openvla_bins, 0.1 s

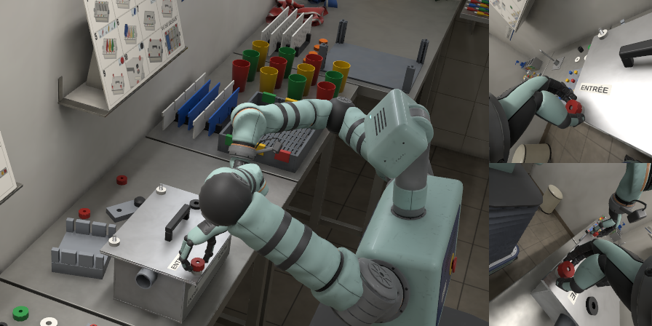R -16 104 1908, -11 84 53, -19 51 -84, 30, tips 13 16 104, 21 58 106, 5 59 106. L -100 209 1724, -10 84 53, 82 -23 52, 28, tips 13 -19 104, 20 -59 105, 6 -60 106. Base. Camera 1256, 11 -84 -53

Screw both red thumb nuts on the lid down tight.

128 128 129 133 91 105 118 128 129 128 128 128 128 128 128 128 128 128 128 133 91 106 108 128 128 128 128 127 128 128 128 128 128 128 128
